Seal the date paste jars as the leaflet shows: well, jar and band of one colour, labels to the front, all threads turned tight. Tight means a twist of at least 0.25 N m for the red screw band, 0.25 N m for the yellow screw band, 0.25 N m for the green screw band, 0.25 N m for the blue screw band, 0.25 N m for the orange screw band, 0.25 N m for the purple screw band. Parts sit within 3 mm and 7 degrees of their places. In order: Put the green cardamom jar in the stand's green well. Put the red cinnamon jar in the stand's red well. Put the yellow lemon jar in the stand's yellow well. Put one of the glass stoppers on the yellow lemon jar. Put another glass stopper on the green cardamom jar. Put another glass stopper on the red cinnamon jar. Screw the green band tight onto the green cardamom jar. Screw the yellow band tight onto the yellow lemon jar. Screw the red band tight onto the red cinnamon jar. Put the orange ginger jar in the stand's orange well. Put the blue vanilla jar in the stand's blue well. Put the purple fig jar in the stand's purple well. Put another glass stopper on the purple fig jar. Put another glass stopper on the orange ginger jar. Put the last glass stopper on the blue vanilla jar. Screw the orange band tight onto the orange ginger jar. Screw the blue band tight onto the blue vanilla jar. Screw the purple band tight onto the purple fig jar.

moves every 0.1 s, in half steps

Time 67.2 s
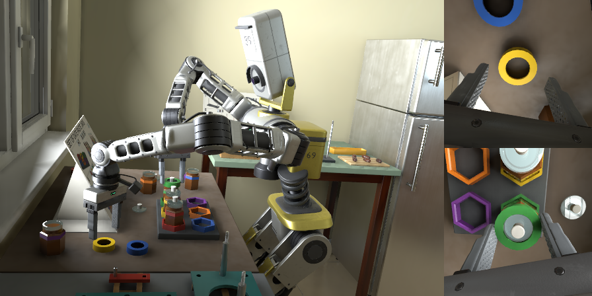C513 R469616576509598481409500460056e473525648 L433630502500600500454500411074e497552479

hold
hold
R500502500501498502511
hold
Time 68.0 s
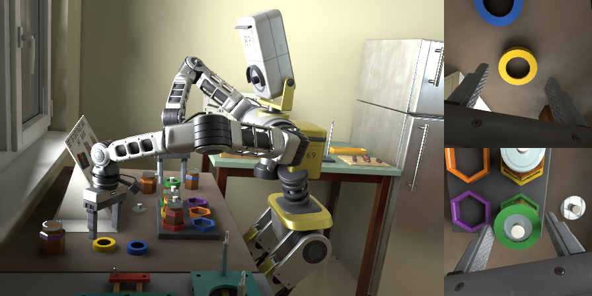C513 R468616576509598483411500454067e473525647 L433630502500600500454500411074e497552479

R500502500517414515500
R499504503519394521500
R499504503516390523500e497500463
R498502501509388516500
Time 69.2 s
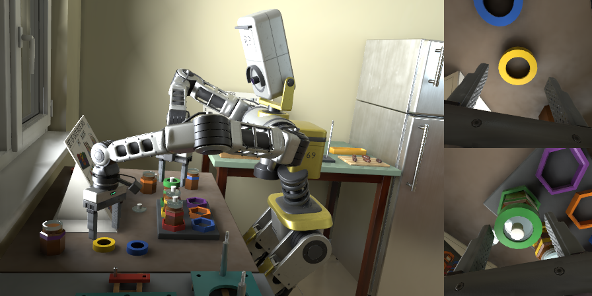C513 R468617576500600500597501475067e466537644 L433630502501600500454500411074e497552479

R500500500500388500500
R500500500500388500500
R500502500500390500500
R500502500502390499500e495514503
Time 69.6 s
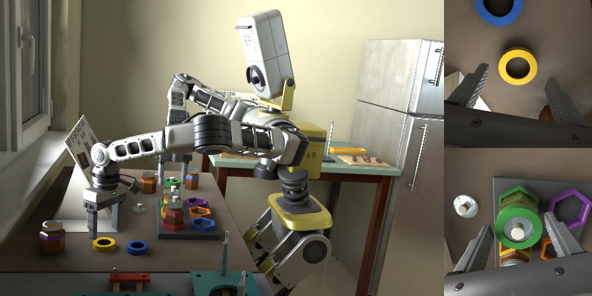C513 R468617576500600500585500553067e465542645 L433630502501600500454500411074e497552479

R500500500502388499500
R500498500500388500500
R500500500500388500500
R500502500500388500500e497512502
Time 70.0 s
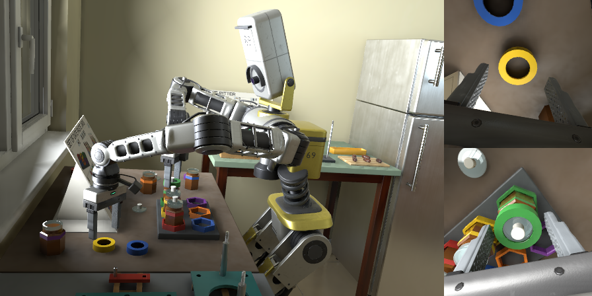C513 R468617576500600500519500598067e464545646 L433630502500600500454500411074e497552479

R499500498500396500477
R500500500500434500500
hold
R500500500502496499500
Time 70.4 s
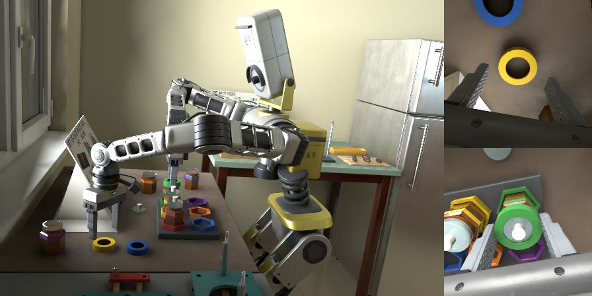C513 R468617576500600500479500598056e464546647 L433630502500600500454500411074e497551479

R500500500502508499500
R500502500500548500500
R500502500500592500500
R500502500500616500500e504486495
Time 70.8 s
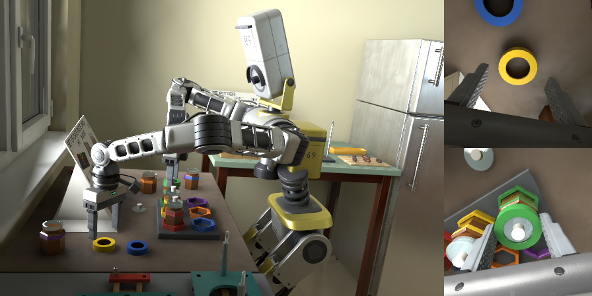C513 R468617576500600500524500597056e464546646 L433630502501600500454500411074e497551479

R500502500500620500500
R500504500500620500500e505482497
R500504500498620501500
R500504500498620501500
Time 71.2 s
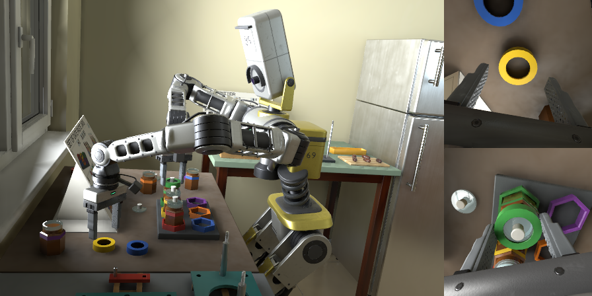C513 R468617576500600500590500544056e465542645 L433630502500600500454500411074e497552479

R499502498500618500500e506480491
R499502498500620500500
R499504498498620501500
R499504498498620501500e509476492
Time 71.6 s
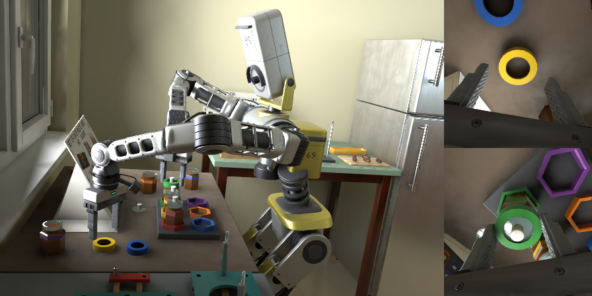C513 R469617576500600500591500459056e466538644 L433630502500600500454500411074e497551479

R499504498500620500500
R497504499500620500500
R497504499501620502500
R497504499501620502500
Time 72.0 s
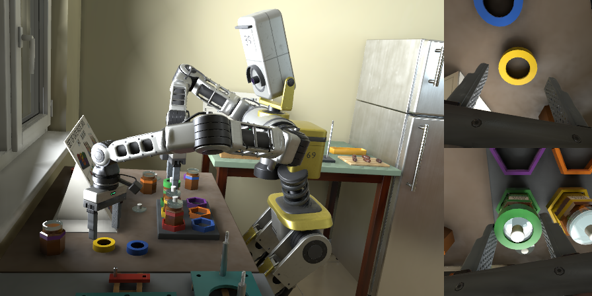C513 R469617576500600500527500404056e468533642 L433630502500600500454500411074e497551479

R497504499501620502500e515470483
R497504499500618500500
R498504501501618502500
R498504501501620502500
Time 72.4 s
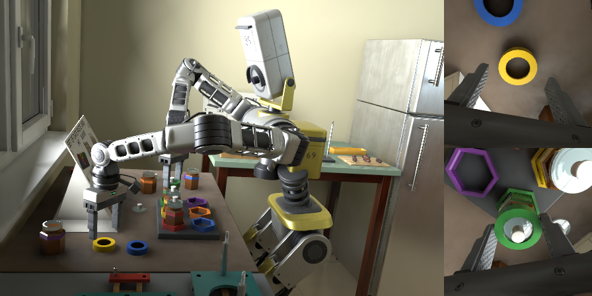C513 R469617576500600500444500417056e471527639 L433630502500600500454500411074e497552479

R498504501501612502500
R498502501500574500500
R498502501500532500500
hold
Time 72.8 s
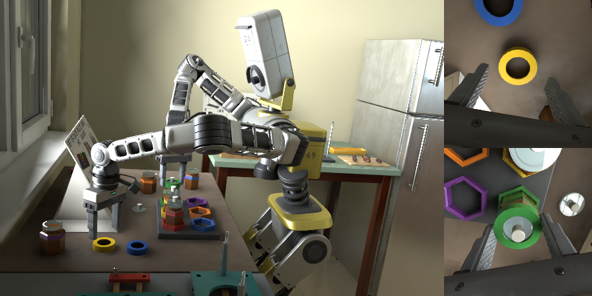C513 R468618576500600501415500447056e473523636 L433630502500600500454500411074e497552479

hold
R499500498500522500500
R499500498500538500500
R499500498500530500500
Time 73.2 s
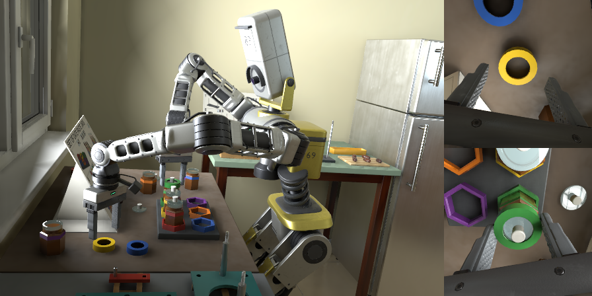C513 R468618576500600501408500461056e474522635 L433630502500600500454500411074e497552479

hold
hold
R500500500498520501500
R500500500498536501500
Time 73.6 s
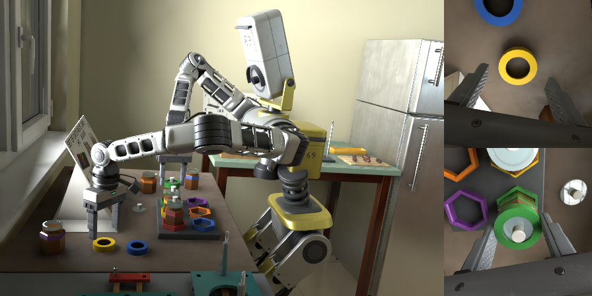C513 R468618576500600500404500471056e475521635 L433630502501600500454500411074e497552479

R499500498500528500500
hold
R498500501
hold
R498500501500504500513 L500504500
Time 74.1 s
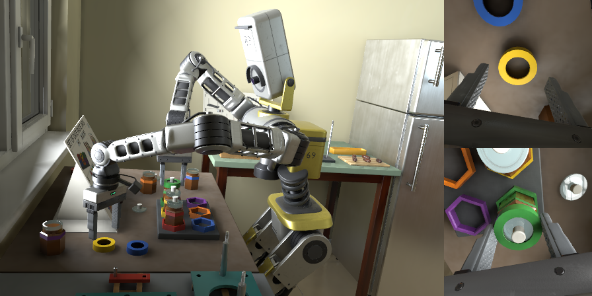C513 R469618576500600500403500477056e475521634 L433630502500600500454500411074e497552479

L500526500
L500548500
L500550500
L500536500498500501470
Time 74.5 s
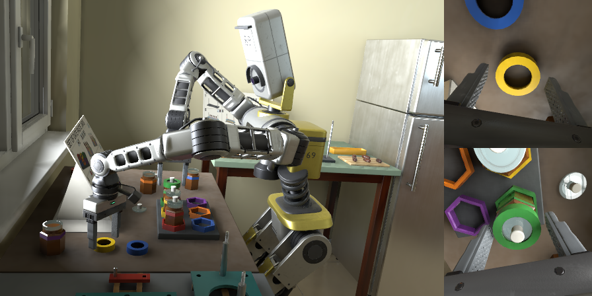C513 R468618576500600500402500479069e475521634 L433637502501600500454501411074e496555479

L500518500
hold
hold
R498496501
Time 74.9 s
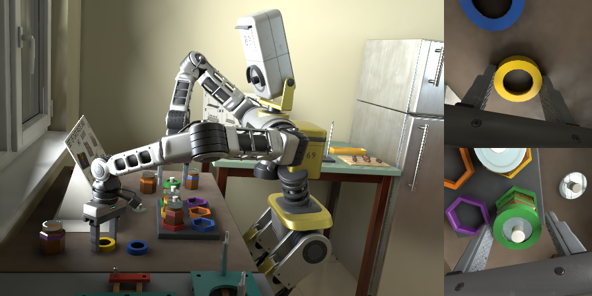C513 R468618576500600500402500479069e475521634 L433640502500600500454500411056e495556479

R495476511501498502500
R488456525504492502500
R473458555508480502500
R456472587512470504505
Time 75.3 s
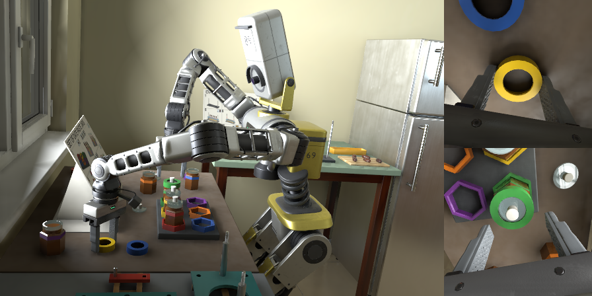C513 R465611582499600503404500472069e477518641 L433640502500600500454500411056e495556479

R445486611516464506500
R440492617518460509500e505520589 L500496500
R436498618520454511500e497548602 L502474503500494500500
R433502617520452511500e496572610 L504450509500484500500
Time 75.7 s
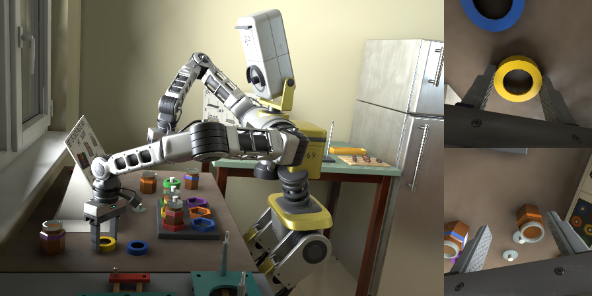C513 R453608606491599514416499446074e478523661 L433638502500600500455500411056e496555479

R425506613519452514500e504576604 L519434528500464500500
R415510605518450519500e515566589 L537430550500444500500
R405514595516448520500e518562572 L548432566502428499500
R399518587515448521500e520564564 L555438576502418499500
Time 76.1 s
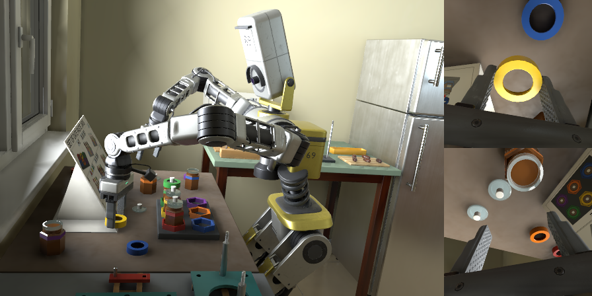C513 R436610628473595519441500419074e481537680 L440623511500600500491500400056e500545478

R390524576513450523500e518564553 L557446579502414499500
R385528565510450525500 L559452581500412500500
R379530554507450524500 L559456581500410500500
R377532544506450523500 L559458581502410499500e505444535
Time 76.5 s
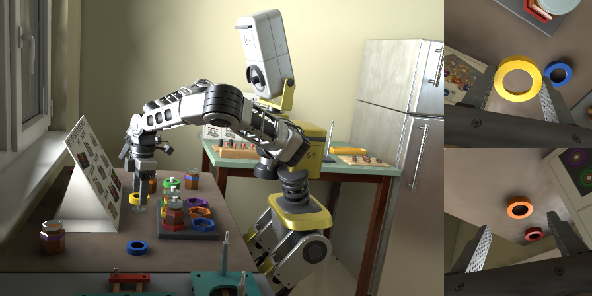C513 R413616643453588512474500403074e484549689 L452613528499600500552500415056e502533481

R377536537504452524500 L560460583502412499500e506440544
R378536531502454523500 L560464587501414497500e504442551
R384534529499460520500 L561474584501420497500e502448555
R393530525498464518500 L556486578502432499500
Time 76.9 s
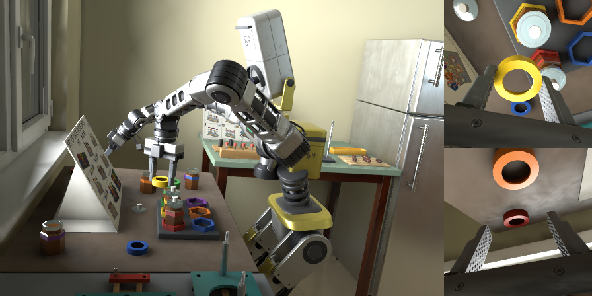C513 R388624651440580496506500400074e480556686 L465605545500600499592500461056e503521492

R412524520497472517500 L543508558502448499500
R433518515497480514500 L527524539502462499500
R461510507 L513520518502478499500
R484504501 L503508505
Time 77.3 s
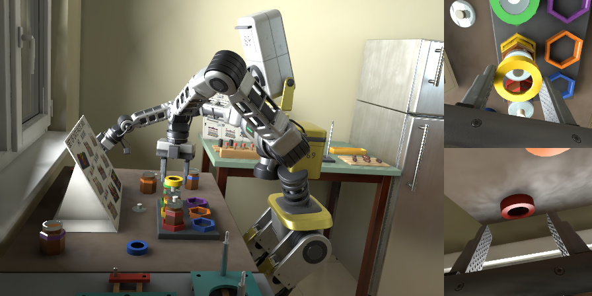C513 R374628655435575486521500402074e475563681 L472608555500600500599500489056e502517500

hold
R499500498
L500500500
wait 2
L501500502
hold
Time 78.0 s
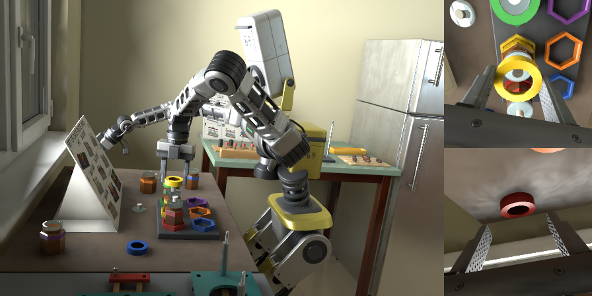C513 R373628654434574486521500402074e475563681 L472608555500600500599500489056e502517500

hold
hold
L500516500
L500532500498500501500
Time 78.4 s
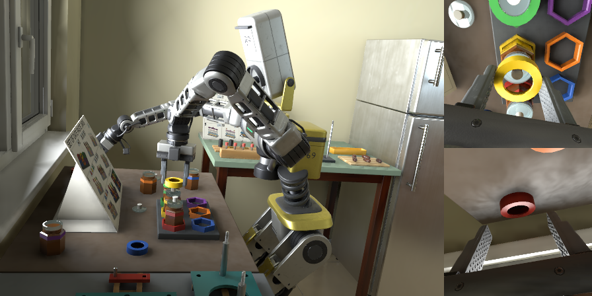C513 R373628654434574486521500402074e475563681 L472610555500600500599500489056e501517500

L500536500
L500528500
L500518500
L500512500500508500500
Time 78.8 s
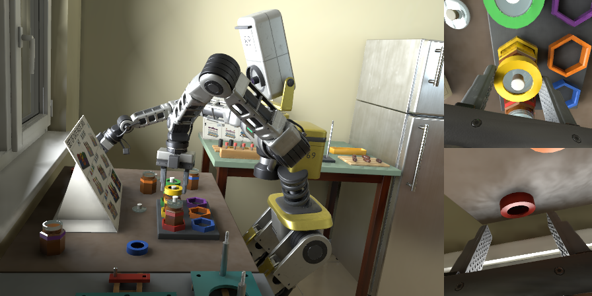C513 R373628654434574486521500402074e475563681 L472616555500600500599500489056e499519502

L500506500500548500500
L500502500500590500500
L500504500500612500500
L500502500500618500500
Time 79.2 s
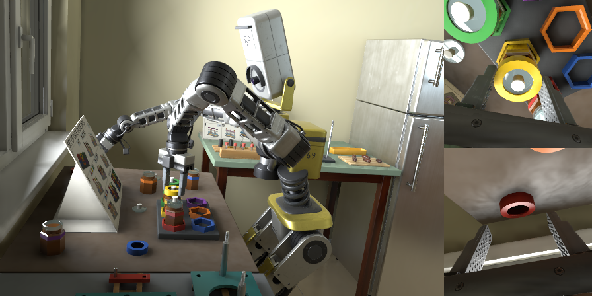C513 R373628654434574486521500402074e475563681 L472616555500600500573500432056e497524498

L500502500500618500500
L500504500500618500500e492526481
L500504500500618500500
L500504500500618500500
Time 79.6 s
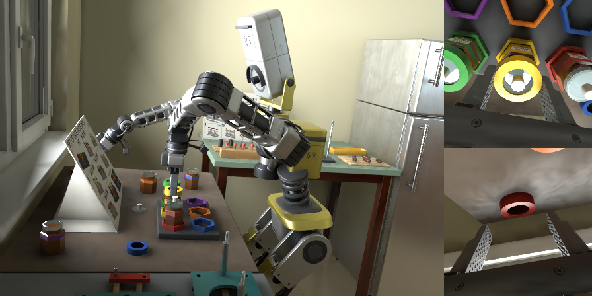C513 R373628654434574486521500402074e475563681 L472616555500600500496500400056e495530494

L500504500500618500500
L500504500500618500500e494524487
L500504500500618500500
L500504500500618500500
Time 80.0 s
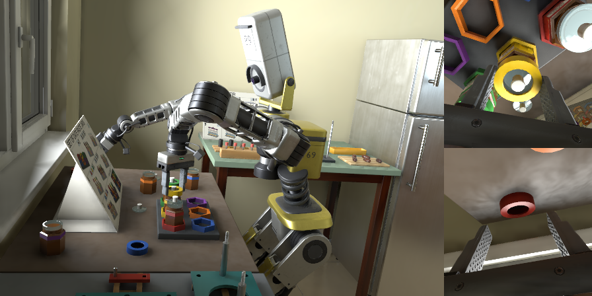C513 R373628654434574486521500402074e475563681 L472616555500600500422500437056e494535491

L500504500500618500500e497520492
L498504501500618500500
L498504501500618500500
L500504500500618500500
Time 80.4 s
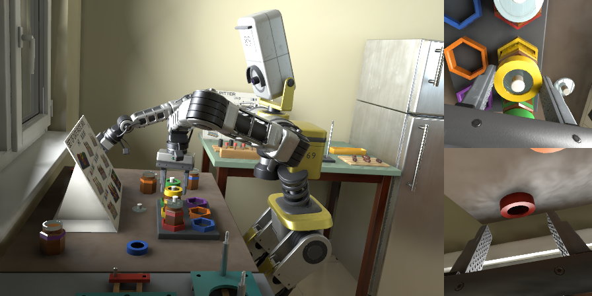C513 R373628654434574486521500402074e475564681 L472616555500600500401500517056e493539489

L500504500500618500500e497516495
L500504500500618500500
L500504500500618500500
L500504500500618500500e496516498
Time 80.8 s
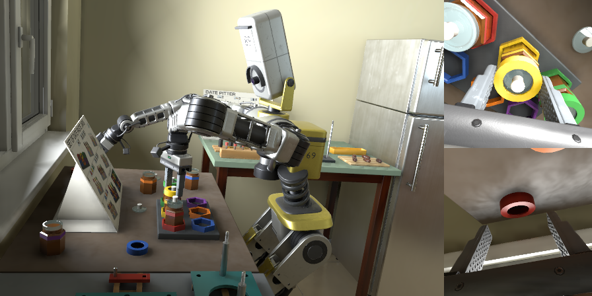C513 R373628654434574486521500402074e475564681 L472617555500600500448500585056e493543488

L500504500500618500500
L500504500500618500500
L500504500500618500500e498512497
L500504500500618500500
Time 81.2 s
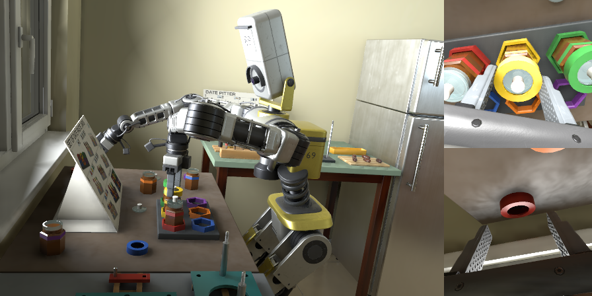C513 R373628654434574486521500402074e475563681 L472617555500600500530500595056e492546487

L500504500500618500500
L500504500500610500500
L500504500500570500500
L500504500500528500500
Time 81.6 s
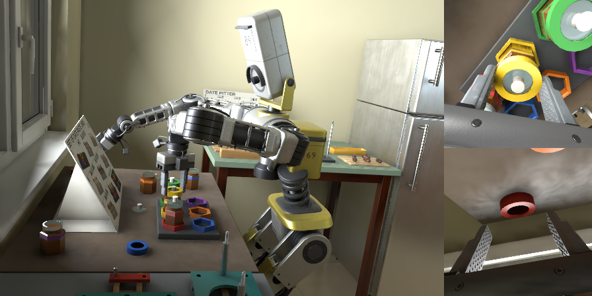C513 R373628654434574486521500402074e475563681 L472617555500600500580500560056e492549487

hold
hold
L500504500500500500511
hold
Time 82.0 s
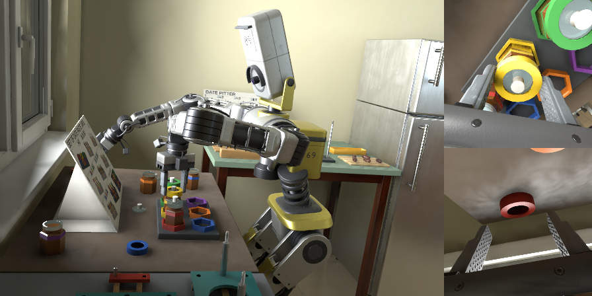C513 R373628654434574486521500402074e475563681 L472617555500600500581500559067e492549487

hold
hold
L500498500500492500500
L500498500500452500500e503486501
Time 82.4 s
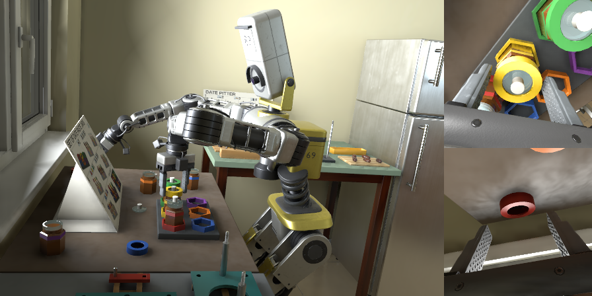C513 R373628654434574486521500402074e475563681 L472617555500600500577500564067e492549487

L500498500500408500500
L500498500500386500500
L500498500500382500500
L500500500500382500500e502484503
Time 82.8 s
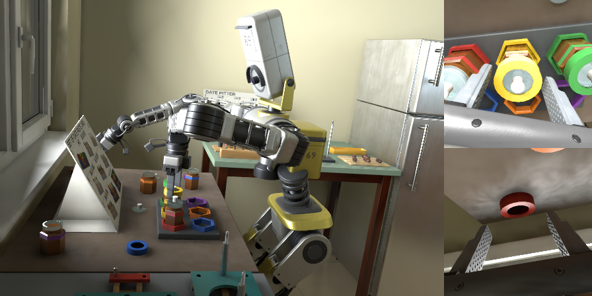C513 R373628654434574486521500402074e475563681 L472617555500600500506500600067e492546487

L500500500500382500500
L500500500500382500500
L500500500500382500500e503484505
L500500500500382500500
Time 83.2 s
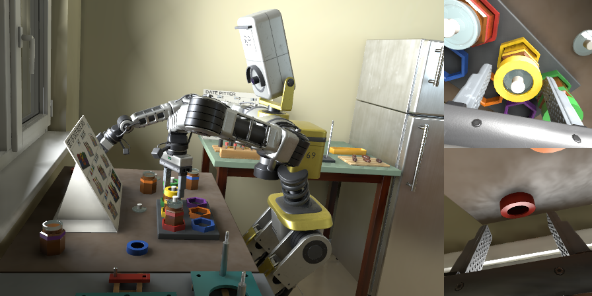C513 R373628654434574486521500402074e475563681 L472617555500600500428500570067e492543488

L500500500500382500500
L500500500500380500500e503480508
L500500500500380500500
L500498500500382500500
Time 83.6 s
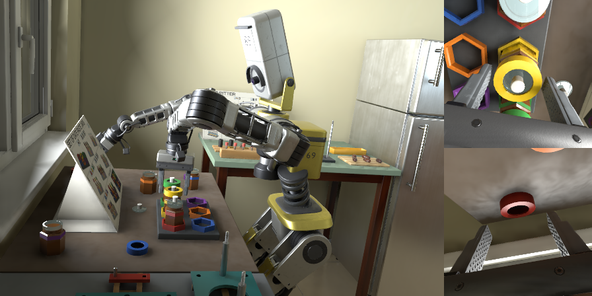C513 R373628654434574486521500402074e475563681 L472617555500600500401500490067e493539489

L500500500500382500500
L500500500500382500500e504476512
L500500500500382500500
L500500500500382500500
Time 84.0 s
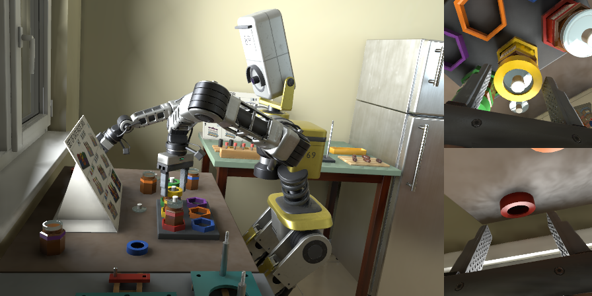C513 R373628654434574486521500402074e475563681 L472617555500600500443500418067e494535491

L500500500500382500500
L500500500500382500500e506474515
L500500500500382500500
L500500500500382500500
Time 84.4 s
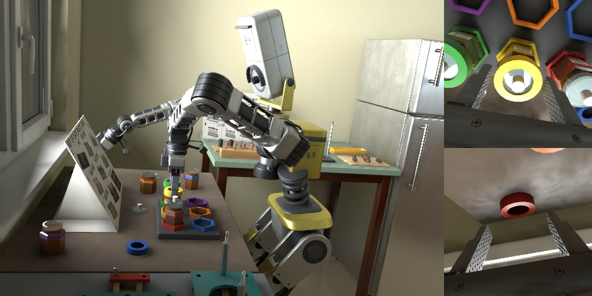C513 R373628654434574486521500402074e475563681 L472617555500600500526500403067e495530494

L500500500500390500477
L500500500500430500500
L500500500500472500500
hold
